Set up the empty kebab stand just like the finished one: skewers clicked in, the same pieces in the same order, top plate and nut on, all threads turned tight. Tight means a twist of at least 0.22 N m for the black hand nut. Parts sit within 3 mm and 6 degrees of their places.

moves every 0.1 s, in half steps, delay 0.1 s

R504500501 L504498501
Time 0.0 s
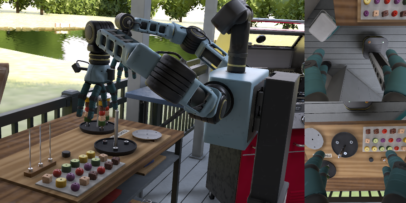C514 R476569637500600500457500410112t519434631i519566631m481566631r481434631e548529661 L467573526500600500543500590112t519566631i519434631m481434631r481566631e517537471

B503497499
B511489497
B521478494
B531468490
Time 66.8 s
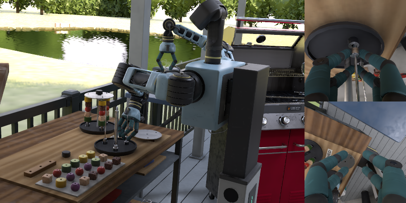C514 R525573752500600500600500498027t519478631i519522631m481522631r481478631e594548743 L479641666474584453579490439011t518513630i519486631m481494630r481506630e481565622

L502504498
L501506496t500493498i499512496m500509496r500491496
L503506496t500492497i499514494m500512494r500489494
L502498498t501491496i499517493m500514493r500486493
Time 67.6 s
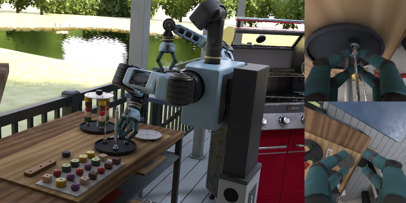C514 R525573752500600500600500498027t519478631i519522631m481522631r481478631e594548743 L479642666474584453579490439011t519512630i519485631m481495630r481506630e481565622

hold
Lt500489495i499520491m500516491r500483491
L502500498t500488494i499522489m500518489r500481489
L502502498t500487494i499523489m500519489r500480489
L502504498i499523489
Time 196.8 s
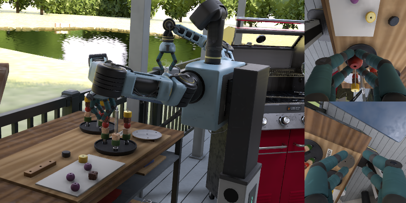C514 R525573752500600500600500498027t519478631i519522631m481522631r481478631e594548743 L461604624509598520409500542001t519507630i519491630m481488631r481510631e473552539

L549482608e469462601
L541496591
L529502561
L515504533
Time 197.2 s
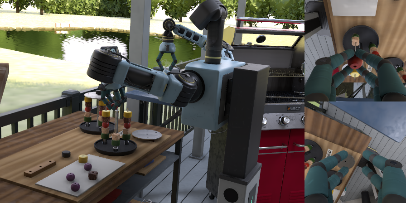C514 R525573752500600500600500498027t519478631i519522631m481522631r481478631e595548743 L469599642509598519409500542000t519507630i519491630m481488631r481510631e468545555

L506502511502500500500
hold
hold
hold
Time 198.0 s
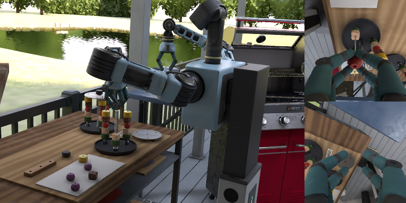C514 R525573752500600500600500498027t519478631i519522631m481522631r481478631e595548743 L471601647509597520409500542000t519507630i519491630m481488631r481510631e467545559

L501564496508500497500
L501582496515500494500
L501594496517500492500
L501598494517500492500r500496498
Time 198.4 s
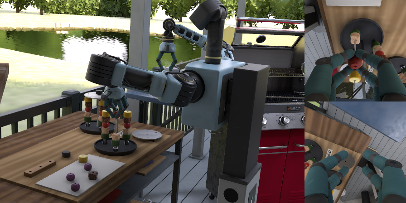C514 R525573752500600500600500498027t519478631i519522631m481522631r481478631e595548743 L471612647512596525409500542000t519507630i519491630m481489631r481509631e466549557

L501588496t500501500i500499500m500502499r500499499
L503572496t500506501i500496501m500498500r500504500e496528497
L502546498t500509501i500493501m500495500r500507500e497510506
Lt500508501i500493501r500507500e498506502
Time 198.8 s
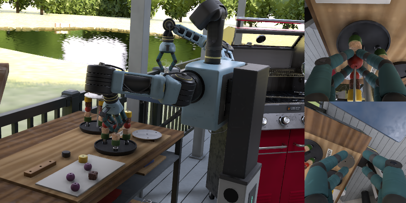C514 R525573752500600500600500498027t519478631i519522631m481522631r481478631e595548743 L471626647514594530409500542005t519510630i519489630m481487631r481511631e465557555

Lt500505500
Lr500502500
hold
hold
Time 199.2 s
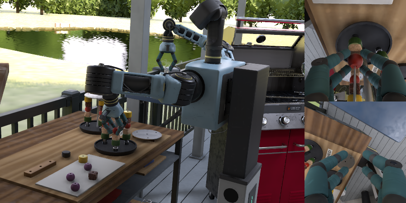C514 R525573752500600500600500498027t519478631i519522631m481522631r481478631e595548743 L471627647514594531409500542018t519517631i519483631m481484631r481517631e465557555

L502470498t500499500
L499444494
L487434466
L474446429500498500500t500503500i500498500m500497500r500502500
L465474394500486500500
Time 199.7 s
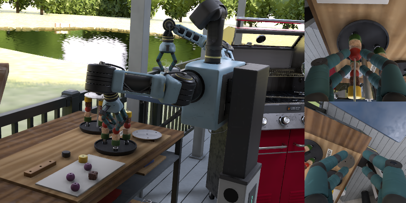C514 R525573752500600500600500498027t519478631i519522631m481522631r481478631e595548743 L470621645514594531409500542017t519516631i519483631m481484631r481517631e466555553

L466500372500472498500
L472522362500456500500
L480534360500444500500
L486542360500436500500
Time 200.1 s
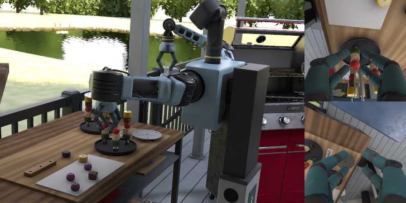C514 R525573752500600500600500498027t519478631i519522631m481522631r481478631e595548743 L464619627510594533405500530022t519519631i519481631m481481631r481519631e474559535

L488544361498434500500
L488544361498432500500e631552410
L488544361498432500500e634552427
L488544365498434500500e634548441
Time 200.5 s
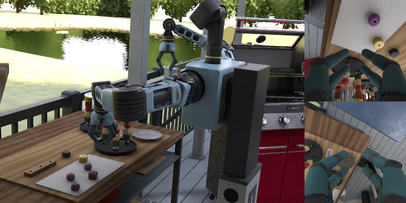C514 R525573752500600500600500498027t519478631i519522631m481522631r481478631e595548743 L461625605498594535400500495022t519519631i519481631m481481631r481519631e493567516

L489542371498436500500e626538458
L492536390498446500500
L495528412498458500500
L496518447498474500500
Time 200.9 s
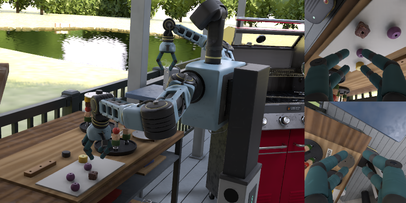C514 R525573752500600500600500498027t519478631i519522631m481522631r481478631e594548743 L458632584486594532408500460022t519519631i519481631m481481631r481519631e514574507

L498510471
hold
hold
hold
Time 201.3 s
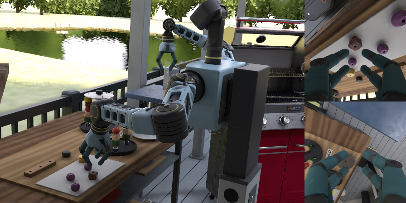C514 R525573752500600500600500498027t519478631i519522631m481522631r481478631e594548743 L457634577483594530413500450022t519519631i519481631m481481631r481519631e520574506

hold
L502516500500494500500
L502536500500488500500
L502554498500484500500
L502560498500486500500t500496500i500505500m500504500r500496500e488500502
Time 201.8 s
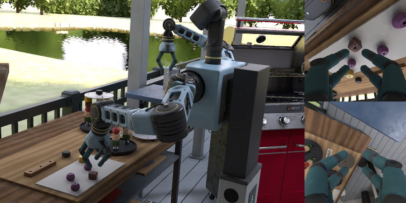C514 R525573752500600500600500498027t519478631i519522631m481522631r481478631e594548743 L457637577482594529415500448022t519519631i519481631m481481631r481519631e519574506

L502556498
L502548498t500496500i500505500m500504500r500496500
L502532498t500496500i500505500m500504500r500496500
Lt500496500i500505500m500504500r500496500
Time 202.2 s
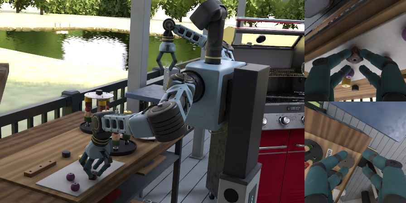C514 R525573752500600500600500498027t519478631i519522631m481522631r481478631e594548743 L457646577481594528418500443014t519516631i519485631m481484631r481515631e517574507

Lt500496500i500505500m500504500r500496500
Lt500496500i500499500m500499500r500501500
Lt500498499i500504498m500504498r500496498
Lt500495498i500509496m500509497r500490496
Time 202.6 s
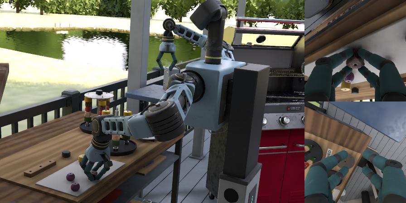C514 R525573752500600500600500498027t519478631i519522631m481522631r481478631e594548743 L457648577480594528418500443008t519512631i519488631m481486631r481514631e516574507

L502484500t500494497i500513495m500512495r500488495
L502458500t500497499i500507498m500506498r500494498
L504428511i500505498m500504498
L508406529500504500500t499498499m500504499r500495499
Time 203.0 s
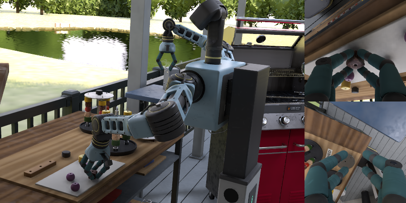C514 R524573752500600500600500498027t519478631i519522631m481522631r481478631e594548743 L457646577481594528418500443005t519511630i519490631m481488630r481512630e517574507

L512400556500508500500
L516402583500512500500t500497499i500506498m500505498r500494498
L519410602500514500500t500496498m500506497
L522414610502516500500
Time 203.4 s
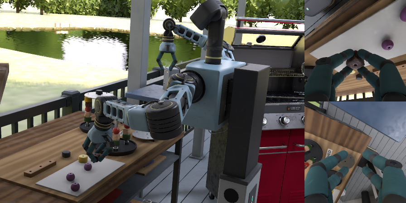C514 R525573752500600500600500498027t519478631i519522631m481522631r481478631e594548743 L459631585481594528416500446006t519512631i519490631m481488631r481512631e514573507

L524416613502516500500m500506498
L524416613502518500500
L525414615502518500500
L523414615502518500500
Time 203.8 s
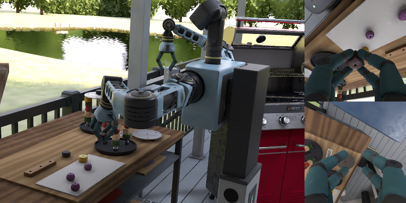C514 R524573752500600500600500498027t519478631i519522631m481522631r481478631e594548743 L462617603484594530412500453006t519511630i519490631m481488630r481512631e496567514

L525420619502516498500e399428594
L524430623502516498500e408428606
L526444625502514500500e418430617
L526462627e429440623
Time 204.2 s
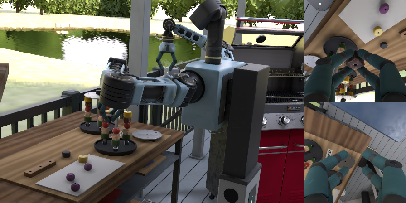C514 R525573752500600500600500498027t519478631i519522631m481522631r481478631e594548743 L466604622487594531408500462006t519511630i519490631m481488630r481512631e479557529

L525478619502504500500e444450619
L522492598e461462601
L514500569
L507502535
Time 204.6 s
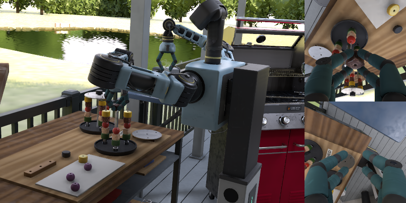C514 R525573752500600500600500498027t519478631i519522631m481522631r481478631e594548743 L471599642488594531406500465006t519511630i519490631m481488630r481512631e469547548

hold
Lt500499500i500504498m500503499r500497498
hold
hold
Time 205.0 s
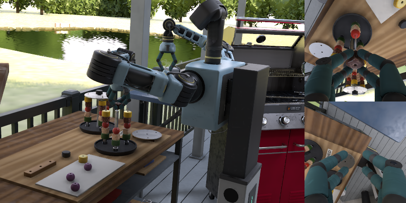C514 R525573752500600500600500498027t519478631i519522631m481522631r481478631e595548743 L471599647488594532406500465006t519512630i519490631m481488630r481512631e468546553

L500504500r500496499
L500510500
L502526498
L502544498
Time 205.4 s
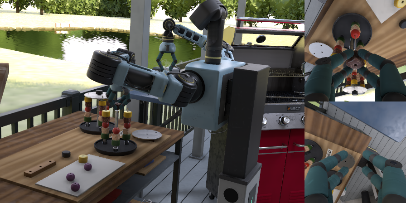C514 R525573752500600500600500498027t519478631i519522631m481522631r481478631e595548743 L471600647488594532406500465006t519512631i519490630m481488630r481512631e468546553

L501572496
L500590498i500502499m500502499r500497499
L500592498t500499500i500501500m500501500r500499500
L502578498t500501500i500499500m500499500r500501500
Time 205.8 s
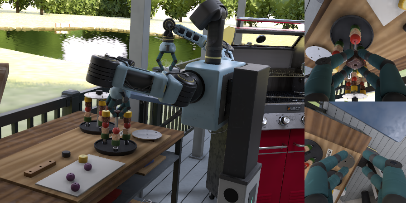C514 R525573752500600500600500498027t519478631i519522631m481522631r481478631e595548743 L471610647488594532406500465007t519512631i519490631m481488630r481512631e466550554

L502550498t500504500i500497500m500497500r500503500
L502526498t500504500i500497500m500496500r500504500
hold
Li500498500m500499500
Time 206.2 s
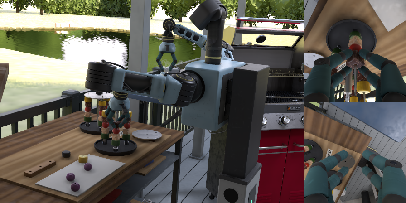C514 R525573752500600500600500498027t519478631i519522631m481522631r481478631e594548743 L471620647488594532406500465013t519515631i519487631m481485631r481515631e465554555

Li500499500
Li500498500
L501484496t500501500i500498500m500499500
L501458496i500498500
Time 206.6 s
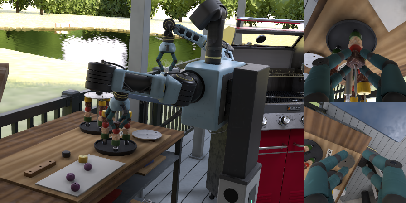C514 R525573752500600500600500498027t519478631i519522631m481522631r481478631e595548743 L471620647488594532406500465016t519516631i519485631m481484631r481517631e465555555

L507440481i500498500r500501500e513474482
L519438452
L514462421500508500500t500506500i500493500m500494500r500507500
L494498404500524500500r500506500
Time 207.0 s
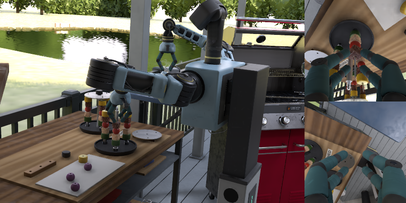C514 R525574752500600500600500498027t519478631i519522631m481522631r481478631e595548743 L473612643488594532406500465019t519517631i519482631m481483631r481518631e467552551

L460532403498542500500m500495500
L430556415498556500500
L410568428498562500500
L398572436500566500500
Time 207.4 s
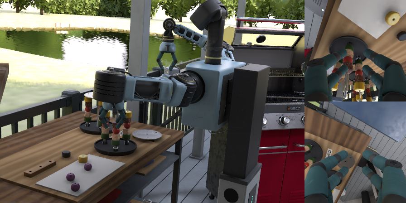C514 R525573752500600500600500498027t519478631i519522631m481522631r481478631e594548743 L466616628496594534401500488030t519523631i519477631m481477631r481523631e474557535

L398574440500566502500
L401570443502566502500
L413564447500558502500e485510520
L430550457500548502500
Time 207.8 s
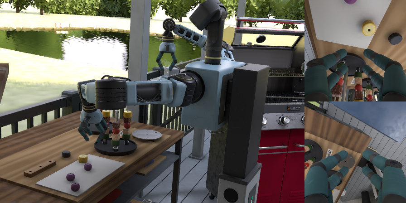C514 R525573752500600500600500498027t519478631i519522631m481522631r481478631e594548743 L449628619509594533403501525031t519523631i519476631m481477631r481523631e476563532

L452534471500534502500
L474518484
hold
hold
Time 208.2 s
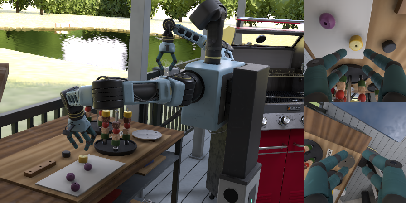C514 R524573752500600500600500498027t519478631i519522631m481522631r481478631e595548743 L441634615515594531409501542031t519523631i519476631m481477631r481523631e474564535

hold
hold
L500518498
L500536498
L502554498
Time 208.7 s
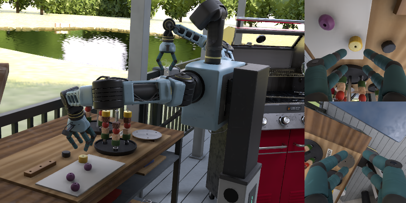C514 R525573752500600500600500498027t519478631i519522631m481522631r481478631e595548743 L441635615515594531409500542031t519523631i519476631m481477631r481523631e474564535

L502560498t500496500i500505500m500505500r500495500
L502558498
L502548498t500496500i500505500r500495500
L502530498t500496500i500505500m500505500r500495500
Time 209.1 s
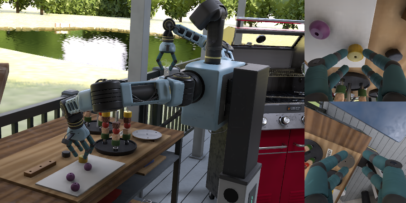C514 R525573752500600500600500498027t519478631i519522631m481522631r481478631e595548743 L441644614515594531409500542025t519520631i519479631m481480631r481520631e473566537

Lt500496500i500505500r500495500
Lt499500500i500501500m500501500r500499500
Lt500497499i500505498m500505498r500494498
Lt500494498i500510496m500510496r500489496
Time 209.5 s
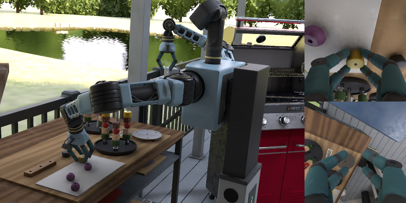C514 R525573752500600500600500498027t519478631i519522631m481522631r481478631e595548743 L441648614515594531409500542020t519518631i519482631m481482631r481518632e472567538

Lt500492497i500512495m500513495r500486494
L502488500t500494498i500510497m500510497r500489496
L502464500t500495498i500508497m500509497r500491496
L504434503m500508497r500492497
L509408507t499496499i500507498m500507498
